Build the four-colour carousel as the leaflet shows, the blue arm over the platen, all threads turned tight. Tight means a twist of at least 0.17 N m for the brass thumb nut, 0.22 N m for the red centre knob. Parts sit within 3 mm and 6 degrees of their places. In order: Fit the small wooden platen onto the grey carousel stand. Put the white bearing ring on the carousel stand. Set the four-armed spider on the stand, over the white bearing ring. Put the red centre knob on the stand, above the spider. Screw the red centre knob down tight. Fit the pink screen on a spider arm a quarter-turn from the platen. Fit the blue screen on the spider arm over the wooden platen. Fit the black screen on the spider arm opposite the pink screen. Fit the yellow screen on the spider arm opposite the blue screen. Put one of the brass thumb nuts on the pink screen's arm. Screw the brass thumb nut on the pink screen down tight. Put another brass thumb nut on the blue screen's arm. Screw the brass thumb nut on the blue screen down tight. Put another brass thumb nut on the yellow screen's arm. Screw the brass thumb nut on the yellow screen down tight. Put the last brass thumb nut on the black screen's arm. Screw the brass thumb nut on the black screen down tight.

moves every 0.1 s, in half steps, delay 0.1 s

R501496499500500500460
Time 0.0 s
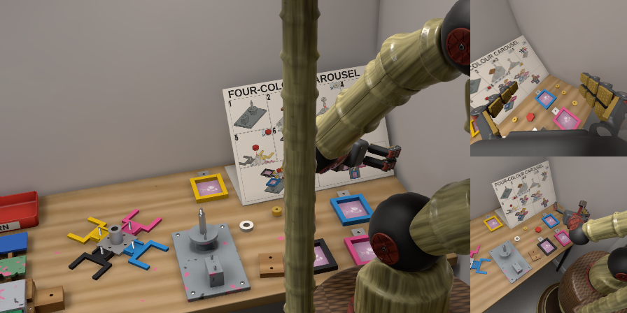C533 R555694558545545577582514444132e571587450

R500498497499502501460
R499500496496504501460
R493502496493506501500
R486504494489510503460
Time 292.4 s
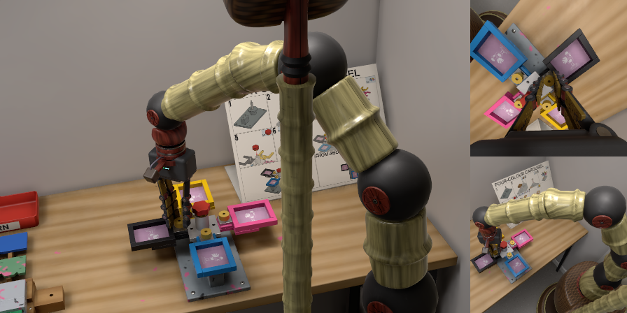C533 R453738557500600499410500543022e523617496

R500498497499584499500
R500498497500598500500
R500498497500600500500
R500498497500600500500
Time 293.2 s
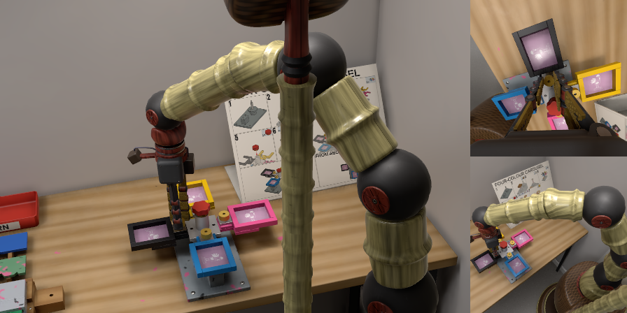C533 R453738557500600499513501599022e522618496

R503498497500428500500
R504496499500390500500
R503496500500382503500
R503496500500382503500
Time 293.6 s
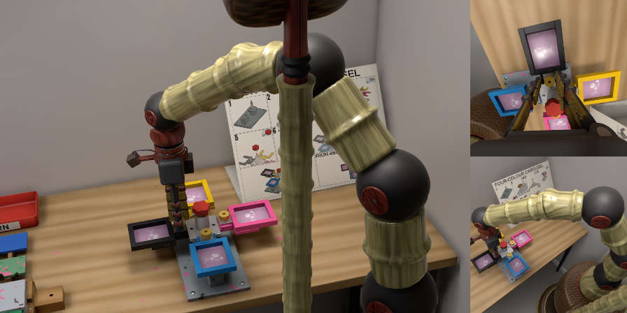C533 R453738557501600499481501598033e522618497

R504496499500382500485
R503496497500382500500
R501496499500400500500
R501496499500482500500
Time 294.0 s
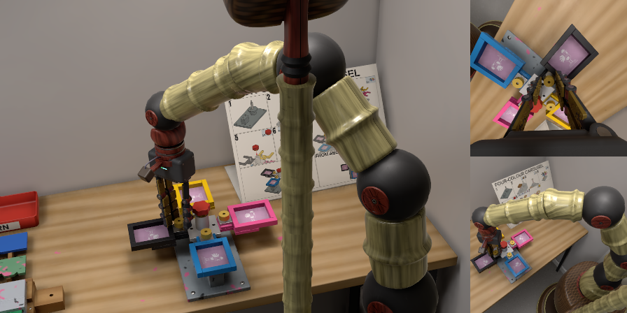C533 R453738557501600499411501546033e522618496

R501496499500570500500
R501496499500610500500
R501496499500618500500
R501496499501618499500
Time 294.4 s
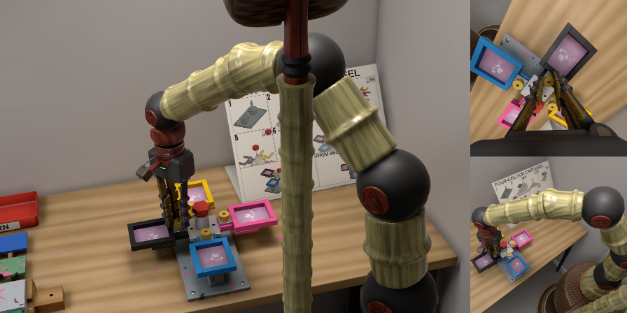C533 R453738557501600499428502569023e522618497

R501496499501618499509
R501496499500618500500
R503496497500600500500
R503496497500518500500
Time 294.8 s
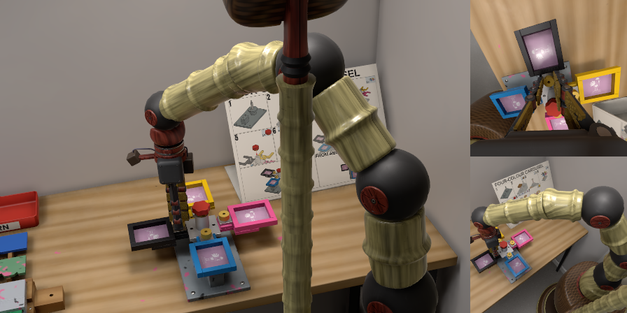C533 R453738557501600498509501600023e522618497

R503496497500430500500
R503496497501390501500
R503496497501384501500
R503496497500382500500
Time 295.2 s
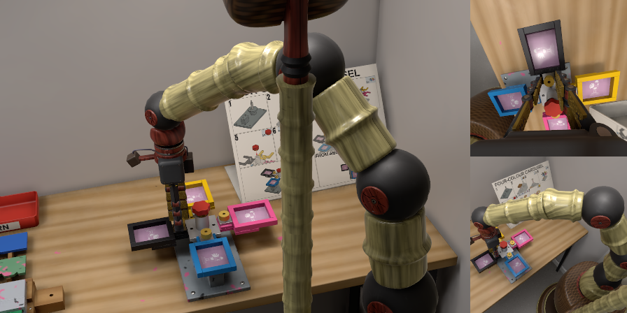C533 R453738557501600499480501598032e522618497

R503496500499382501486
R503496500499384501500
R504496499500400500500
R503496497500480500500
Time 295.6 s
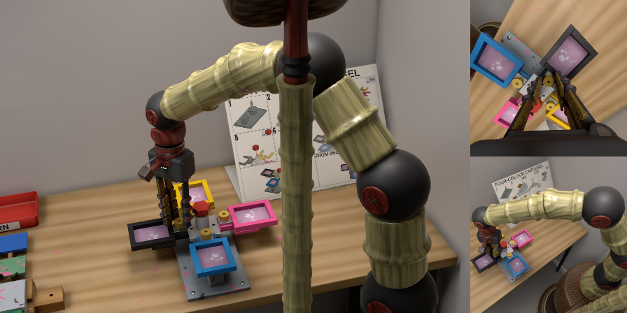C533 R453738557500600499412501547032e522618497

R500496497500568500500
R501496499500610500500
R501498499501618499500
R501498499501618499500
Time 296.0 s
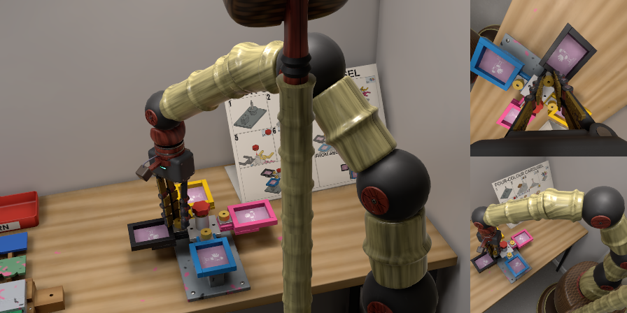C533 R453738557501600499428501569024e522618497

R503496497500616500508
R503496497500616500500
R503496497500602500500
R503496497500520500500
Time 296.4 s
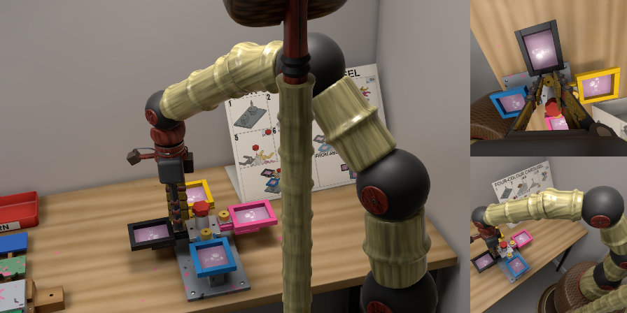C533 R453738558500600499508501600024e522618497

R504496496500430500500
R503496497500390500500
R501498499500384500500
R501498499501382501500
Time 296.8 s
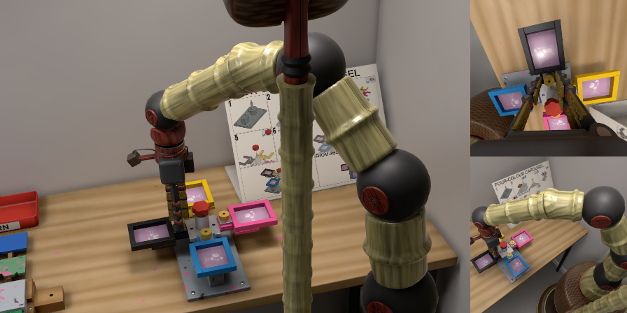C533 R453738557501600499481501598032e522618497

R503496497500382503486
R504494499499382501500
R504496499500398500500
R501498499500482500500
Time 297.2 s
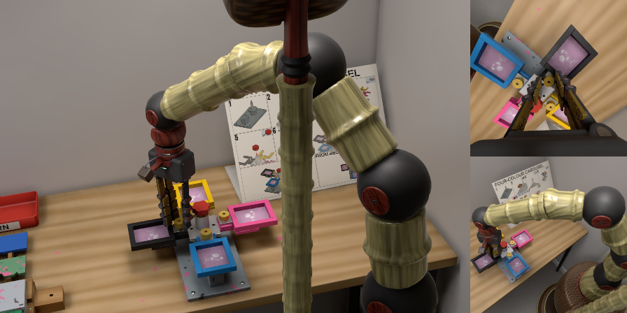C533 R453738557500600499411501546032e522618496

R501496499500570500500
R501496499500610500500
R501496499500618500500
R500496497501618499500
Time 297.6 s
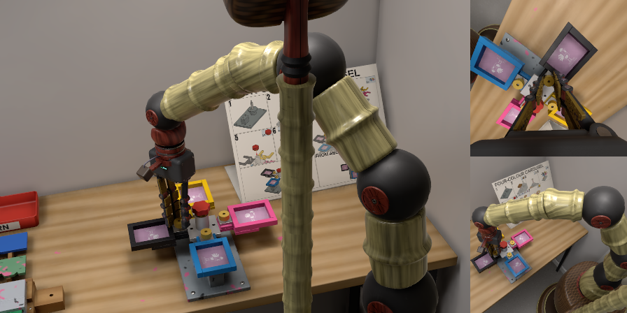C533 R453738557501600499428501569023e522618497

R500496497501618499509
R501496499500618500500
R501496499500600500500
R501496499500518500500
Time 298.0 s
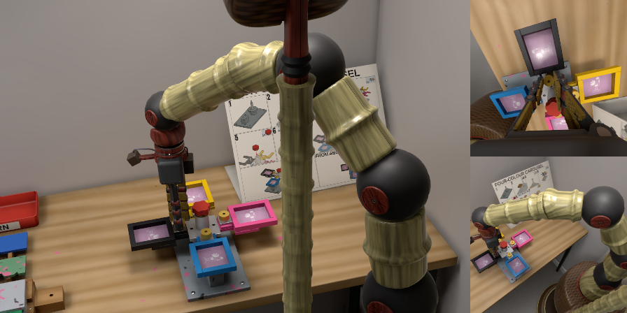C533 R453738557501600499509501600023e522618497

R501496499501430501500
R501496499500390503500
R503496497499384501500
R503496497500384500500
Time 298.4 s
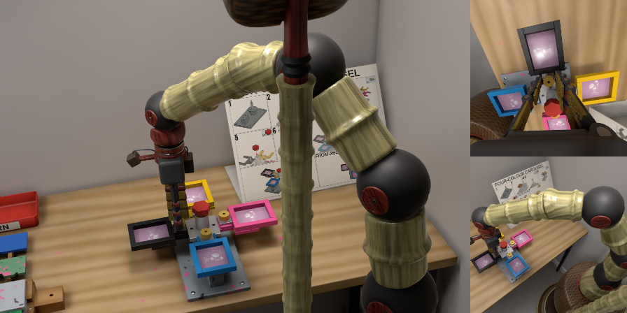C533 R453738557500600499480501598032e522618497

R503496497501382501486
R503496497501382501500
R504496499500398500500
R504496499500482500500
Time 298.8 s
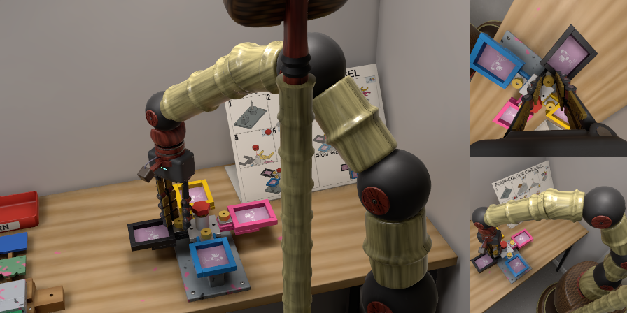C533 R453738557500600500412500547032e522618496

R501496499500570500500
R501496499500610500500
R500496497500616500500
R501496499500618500500
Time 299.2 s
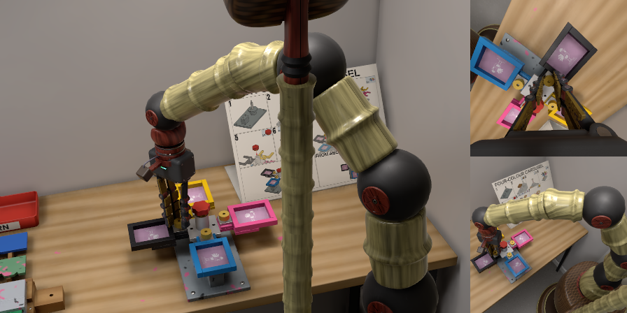C533 R453738557501600499428501569023e522618496

R501496499500612500509
R501496499500584500500
R501496499500556500500
R501496499500542500500
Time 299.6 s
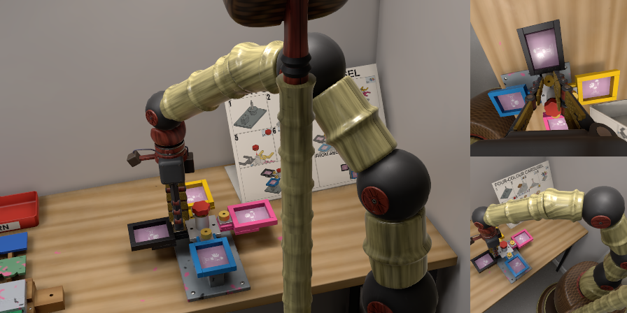C533 R453738557500600499498501600023e522618497

R501496499500538500500
R503496497500538500500
R503496497500528500500
R501496499500472500500
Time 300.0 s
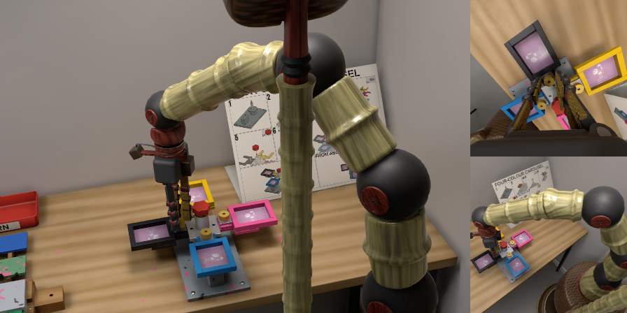C533 R453738557500600499529501596032e522618497

R501498499500414500500
R503498497500388500500
R503496497501382501500
R504496499500382503500
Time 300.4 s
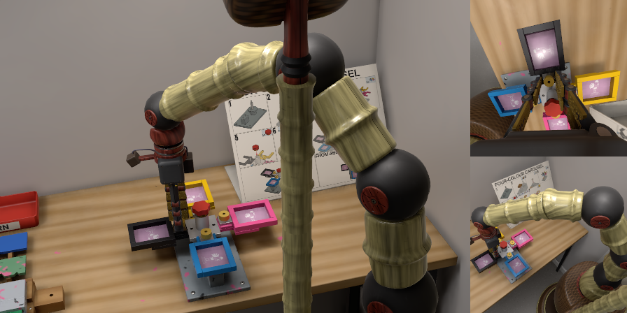C533 R453738557501600499481501598032e522618497

R504496499499382501486
R504496499500382500500
R501496499500392500500
R501496499500432500500
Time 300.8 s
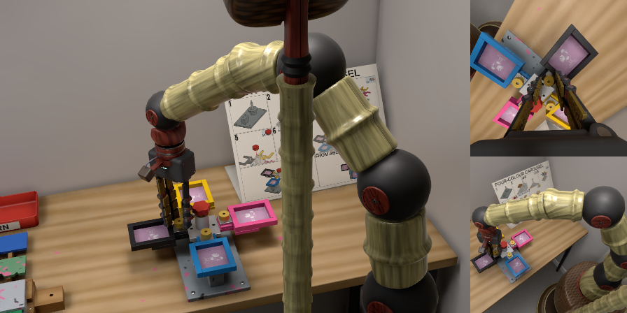C533 R453738557501600499411501546032e522618496

hold
R501496499
hold
R501496499501500501494
hold
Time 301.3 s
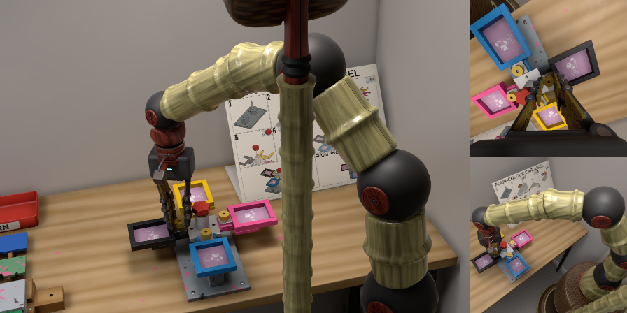C533 R453738557501600499402501518023e522618497

hold
R501496499500550500500
R501496499500600500500
R501496499500616500500
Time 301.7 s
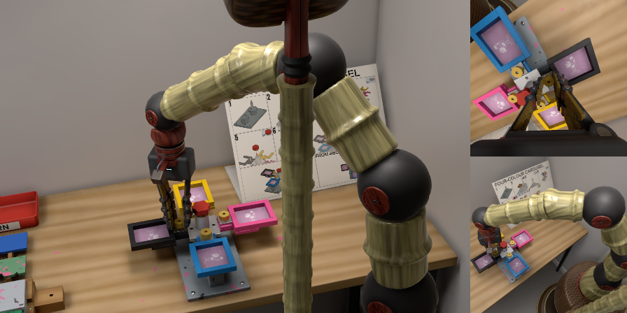C533 R453738557501600499405501532023e522618496

R501496499500616500500
R501496499500616500500
R501496499501618499510
R501496499501618499509
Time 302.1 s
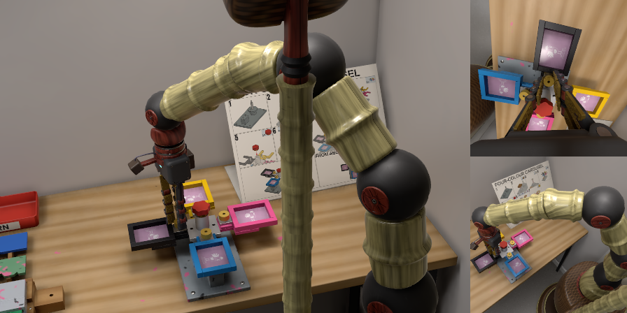C533 R453738557500600499465501594022e522618497

R503496497500606500500
R503496497500552500500
R503496497500494500500
R501496499500466500500
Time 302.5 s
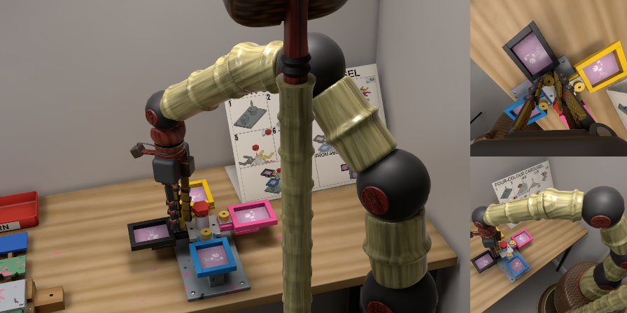C533 R453738557501600499532501595030e522618497

R501496499500460500500
R501498499500460500500
R503498497501454501500
R503496497500428503500
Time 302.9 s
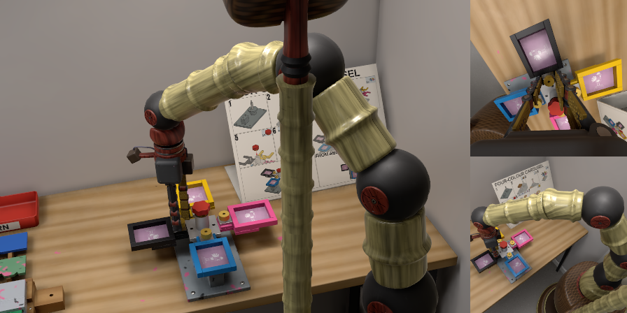C533 R453738557501600499505501600032e522618497

R503494497499400501500
R504496499500386500500
R503498500500382500486
R503496497500382500500
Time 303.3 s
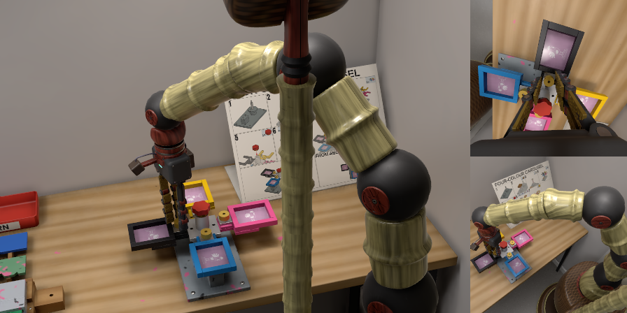C533 R453738557501600499440501580032e522618496

R503496497500400503500
R503496497500482500500
R503496500500570500500
R500496500500610500500
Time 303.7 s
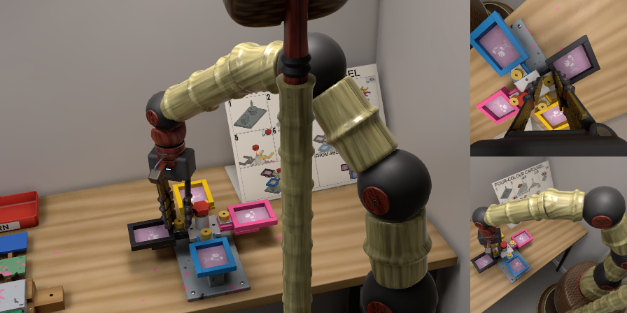C533 R453738557501600499406501535026e522618496

R501498499500618500500
R501496499501616499500
R503496497501612499509
R503496497500584500500
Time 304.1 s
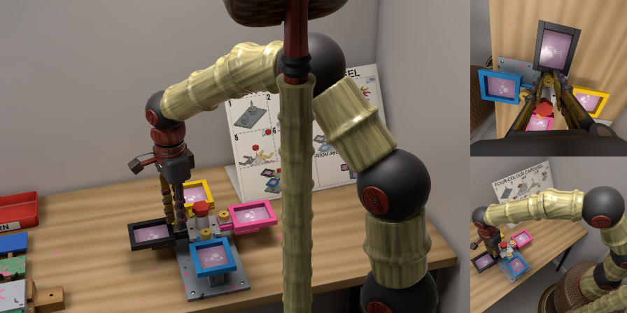C533 R453738557501600499465501594023e522618497

R503496497500556500500
R503496497500542500500
R503496497500538500500
R501496499500538500500
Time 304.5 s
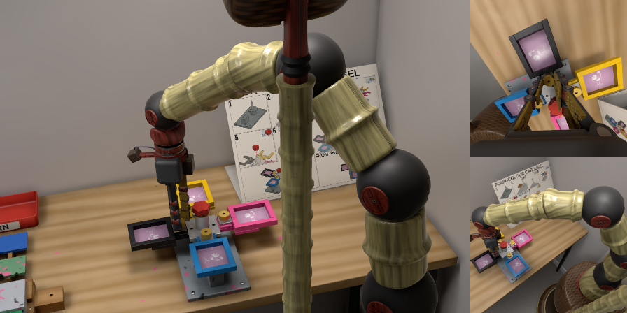C533 R453738557501600499515501599028e522618496

R501498499500528500500
R501498499500472500500
R501496499500414500500
R503496497501388501500
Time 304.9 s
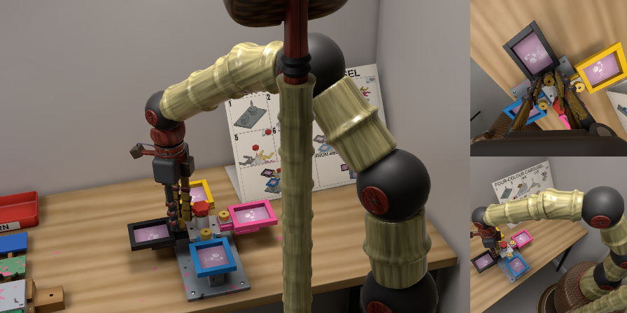C533 R453738557501600499523501597032e522618497

R503496497500382503500
R503496497499382501500
R503496500500382500486
R503496500500382500500
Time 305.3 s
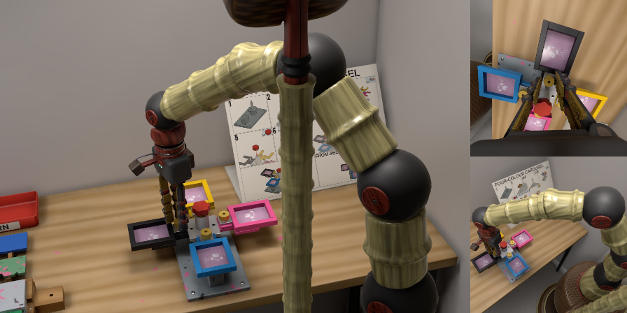C533 R453738557500600499440501580032e522618496

R503496497500400500500
R503496497500482500500
R503496497500570500500
R501496499500610500500
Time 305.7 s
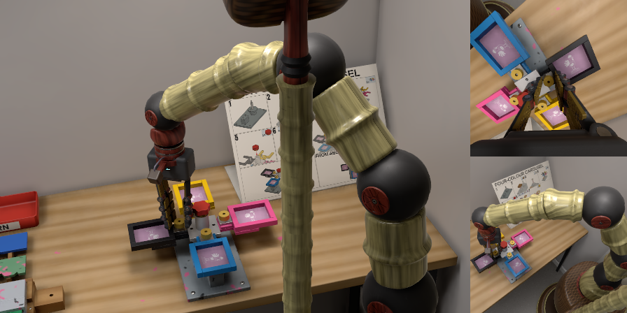C533 R453738557501600499406501535026e522618496

R501496499500618500500
R501496499500618500500
R501496499501616499509
R501496499501616499500
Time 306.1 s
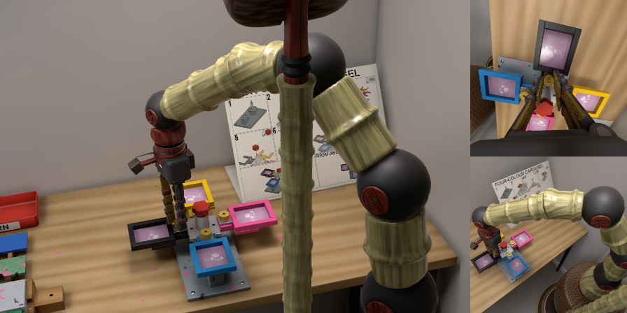C533 R453738557501600499465502594023e522618497

R501496499500602500500
R501496499500520500500
R503496497501430501500
R503498497501390501500
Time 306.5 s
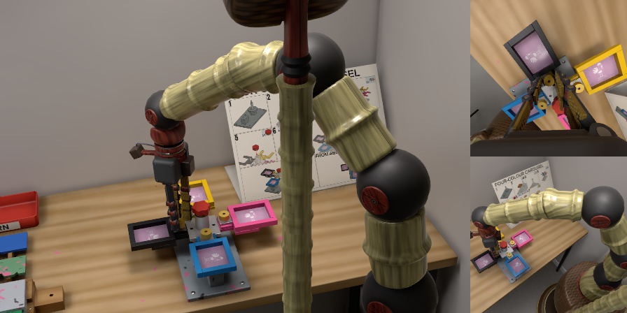C533 R453738557501600498522501598032e522618497

R503496497500382500500
R503496497500382500500
R501496499499382501486
R504496499499382501500
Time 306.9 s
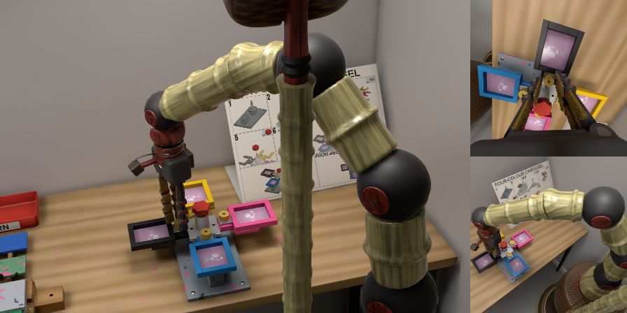C533 R453738557501600499440501580032e522618496

R504496499500400500500
R501498499500482500500
R501498499500570500500
R501496499500610500500
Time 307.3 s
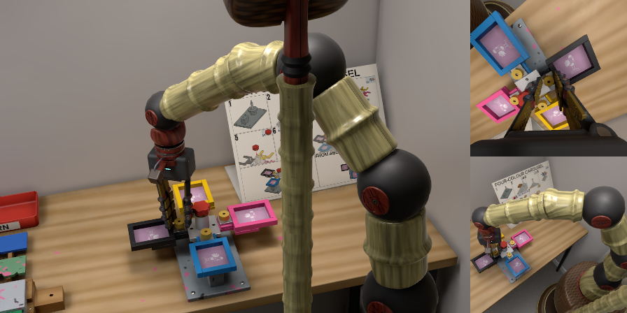C533 R453738557501600499406501535025e522618496

R501496499501618499500
R501496499501618499500
R503496497500612500509
R503496497500584500500
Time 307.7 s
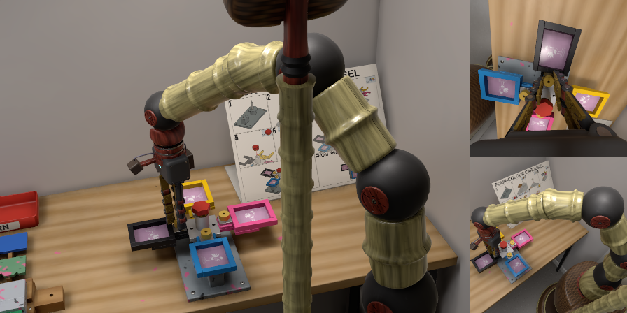C533 R453738557501600499465501594023e522618497

R503496497500556500500
R503496497500542500500
R503496497500538500500
R503496500500538500500
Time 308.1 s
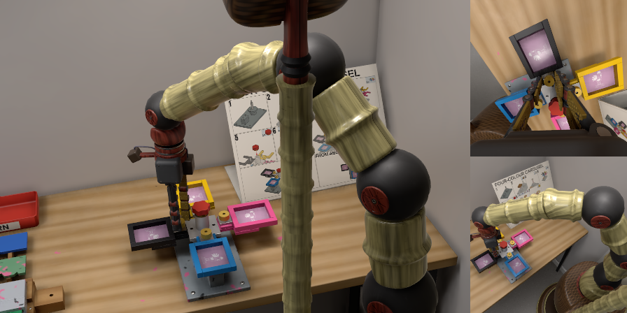C533 R453738557500600499515501599032e522618497

R503496500501528499500
R501496499500472500500
R501496496500414500500
R503496497501388501500
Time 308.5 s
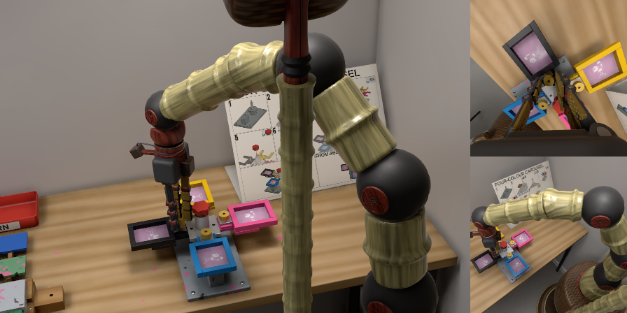C533 R453738557501600499523501597032e522618497

R503498497500382503500
R503496497499382501500
R503496500500382500486
R503496500500382500500
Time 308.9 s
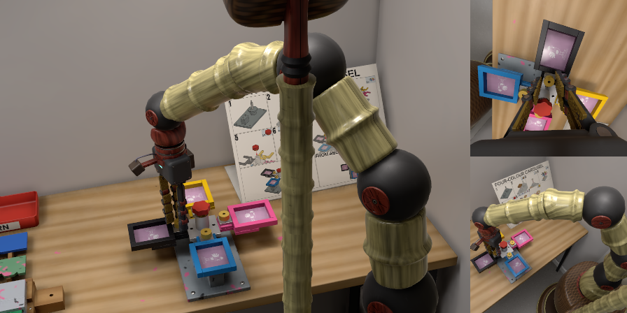C533 R453738557501600499440501580032e522618496

R503498497500400500500
R503496497500482500500
R501496499500570500500
R501496499500610500500
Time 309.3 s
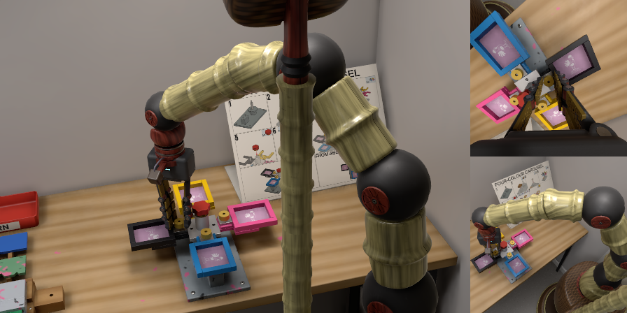C533 R453738557501600499406501535024e522618496

R500496497500618500500
R500496497500618500494
R501496499501618499510
R501496499501618499509
